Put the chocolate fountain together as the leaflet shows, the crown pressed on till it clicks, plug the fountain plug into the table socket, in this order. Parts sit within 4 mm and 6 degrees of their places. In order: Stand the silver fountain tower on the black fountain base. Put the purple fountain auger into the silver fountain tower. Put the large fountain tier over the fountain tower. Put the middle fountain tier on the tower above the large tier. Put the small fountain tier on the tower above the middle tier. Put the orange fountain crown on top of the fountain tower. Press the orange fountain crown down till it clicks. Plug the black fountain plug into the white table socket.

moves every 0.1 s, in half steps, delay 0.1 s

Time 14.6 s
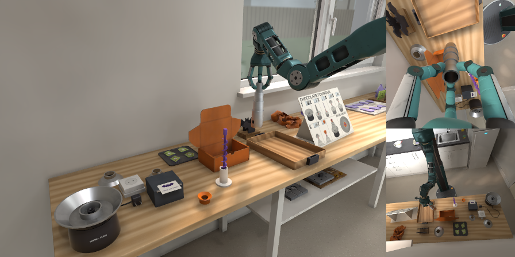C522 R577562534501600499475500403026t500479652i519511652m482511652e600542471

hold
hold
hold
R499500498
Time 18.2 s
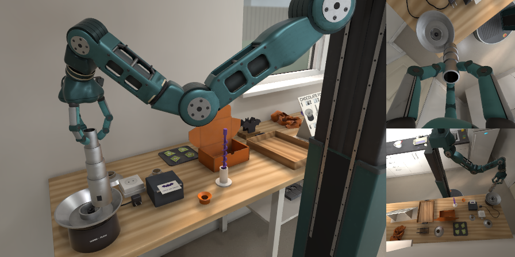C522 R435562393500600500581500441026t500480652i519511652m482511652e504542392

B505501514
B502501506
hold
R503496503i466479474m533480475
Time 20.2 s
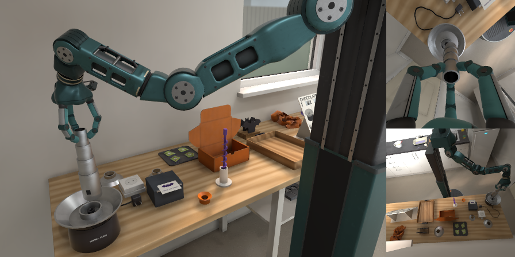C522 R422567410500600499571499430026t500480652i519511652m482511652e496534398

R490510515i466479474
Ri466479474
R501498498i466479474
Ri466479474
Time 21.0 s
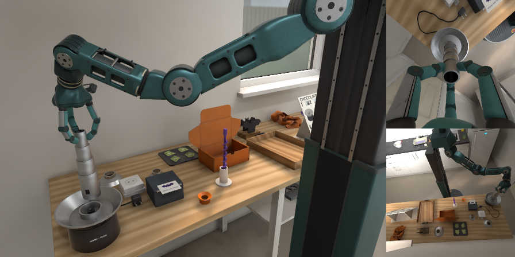C522 R420569413500600500571500429026t500480652i519511652m482511652e495532400

R501500498i466479474
R495514490i466478474
R489532482503500500500i466478474
R487538481504500498500i466478474
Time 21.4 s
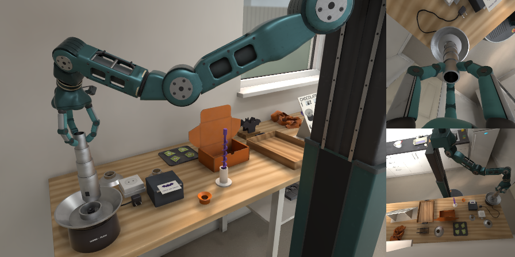C522 R419571412500600500571500429026t500480652i519511652m482511652e495532400

R491536487i466478474
R495528493502500501500i466478474
R500520500i466478474
R502516501i466478474
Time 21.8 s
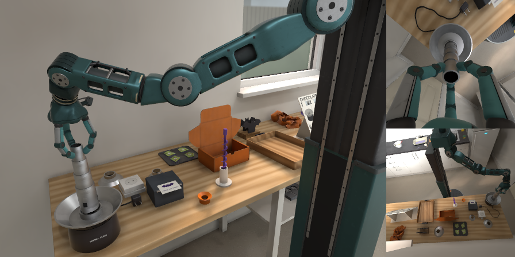C522 R417579409501600502571501429026t500480652i519511652m482511652e495531398

R502516501i466478474
R500520500i466478474
R500520500i466478474
R500512500i466478474
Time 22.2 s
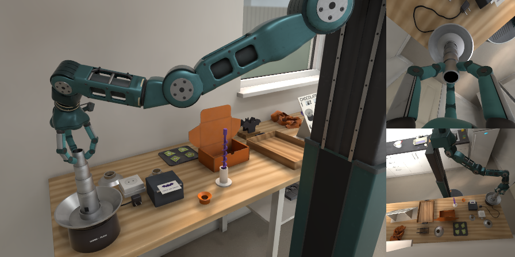C522 R417584410500600502571501429026t500479652i519511652m482511652e495533398

Ri466478474
Ri466478474
Ri466478474
R501500498t500522489i473483482m526484483
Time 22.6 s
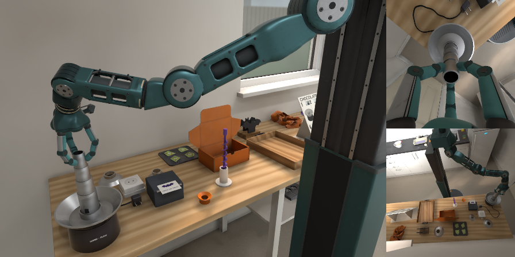C522 R417585410500600502571501429026t500479652i519511652m482511652e495533398

Rt500508497i490494496m510494496
Rt500499500i500500501m499500500
Rt500499500i501501500
Rt500498500m499501500
Rt500498499i501501499m499501499
Rt500495499i504503499m495503499
Rt500491500i508505500m492504500
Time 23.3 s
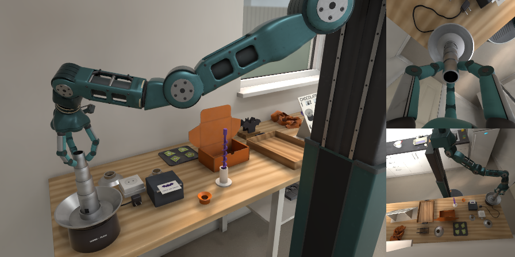C522 R417585410500600502571501429032t500476652i521512652m479512652e496533398

R500500500i507504500
Ri504502501
Rt500499500
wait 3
R500478500
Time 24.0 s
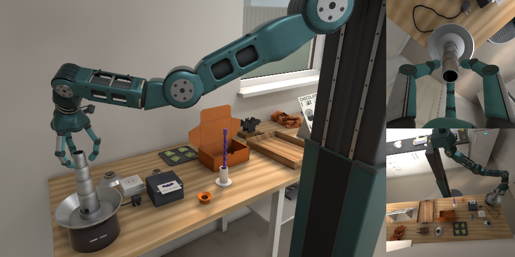C522 R417585410500600502571501429048t500468652i528516653m472516652e495533398

R500454500t500502500i497498499m502499500
R500438500t500504500i495497499m504498500
R500434500t500504500
R500444500i496498499m504498499
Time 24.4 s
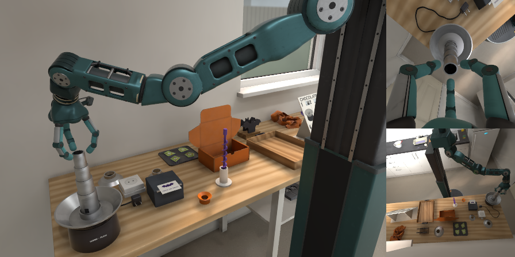C522 R417579410500600502571501429046t500469652i527516653m473516652e495531398

R500460500t500512496i485491494m515491494
R500480500t500503499i495497499m505497499
Rt500512496i485492494m515492494
Rt500494502i508505503m493504503
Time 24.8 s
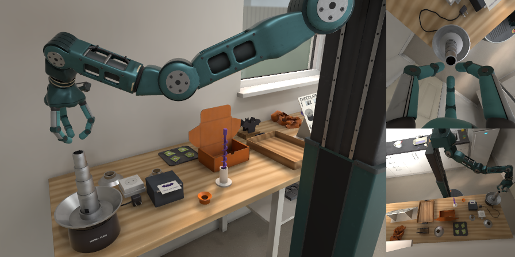C522 R417568410500600502571502429022t500478650i516509649m484509649e493528398

hold
R500498500t500492503
R501488498m495503502e500488500
R501474498i502501501e500472500
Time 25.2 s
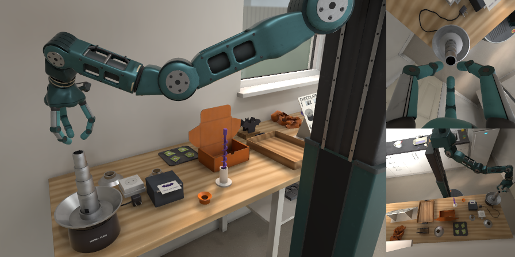C522 R417568410500600502571501429035t500473652i522513652m478512652e493528398

R500460500e500460500
R500458500e500458500
R500464500e500464500
R500480500e500478500
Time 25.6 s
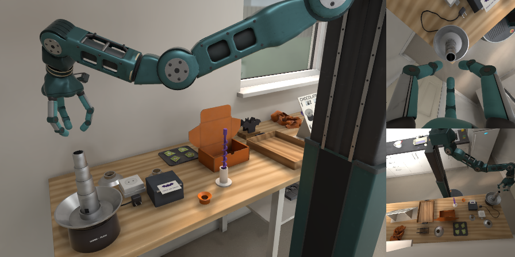C522 R417560409500600502571501429038t500473652i524514653m477513652e493521398

R500496500
hold
hold
hold
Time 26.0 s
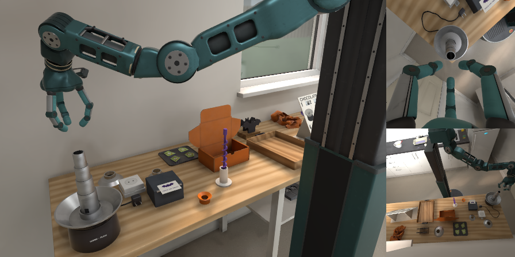C522 R417558409500600502571501429038t500473652i524514653m477513652e493518398

R520502520500504500500
R540506540500508500500
R561512555499510502500
R574512564500512503500
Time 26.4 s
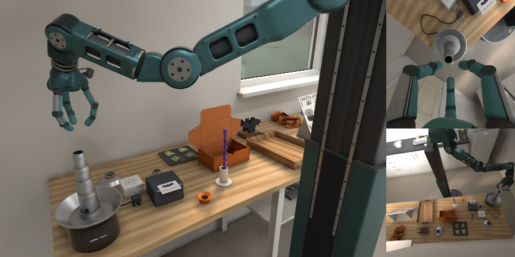C522 R421559413500600502569501427038t500473652i524514653m477513652e496523400

R584516565502514501500
R587518562500514500500
R588520560500514500500
R589520559500514500500
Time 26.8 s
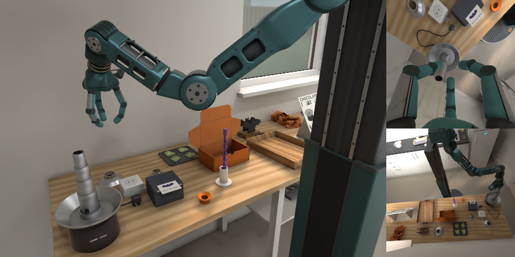C522 R438562427498600502561503421038t500473652i524514653m477513652e506539406

R589518559502514501500
R592516559502516501500
R593518557500516500500
R592518556500516500500
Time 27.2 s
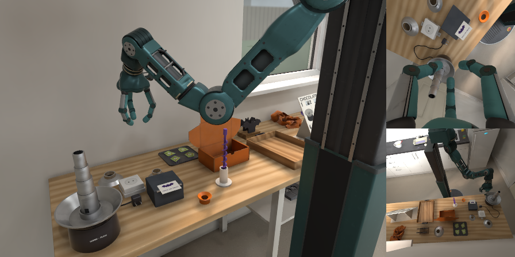C522 R455565438497600503554504416038t500473652i524514653m477513652e519550411

R590516554500516500500
R590514554500516500500
R592514553500518497500
R593514554500520497500
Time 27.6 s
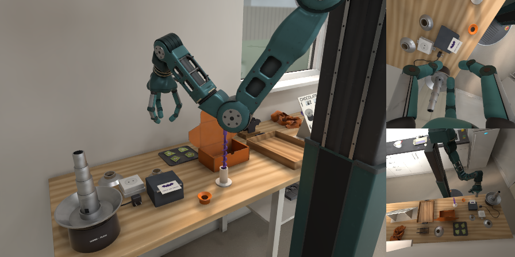C522 R477569452496600503542504409038t500473652i524514653m477513652e532557416

R593514554500520497500
R593514551500520497500
R593514551500520497500
R593516551498522499500
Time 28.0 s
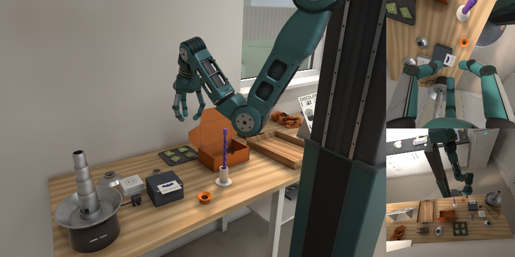C522 R498572463498600503528503404038t500473652i524514653m477513652e543561418

R594516550498522499500
R594516547498522496500
R590516546498520496500
R581516541498518499500
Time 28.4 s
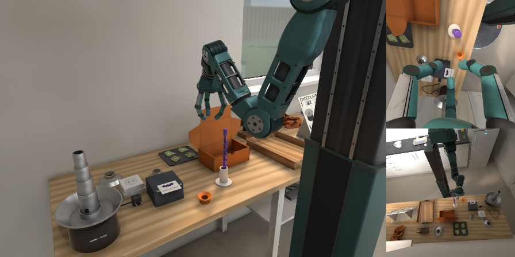C522 R518576474499600501512501401038t500473652i524514653m477513652e553564420

R563514531498514499500
R543510521498510499500
R521504510
R506502502
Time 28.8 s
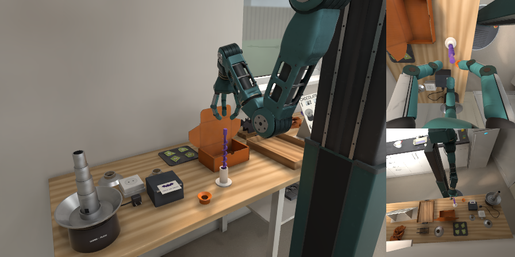C522 R532579481500600499501499400038t500473652i524514653m477513652e558565421

R500500500501500498500
hold
hold
hold
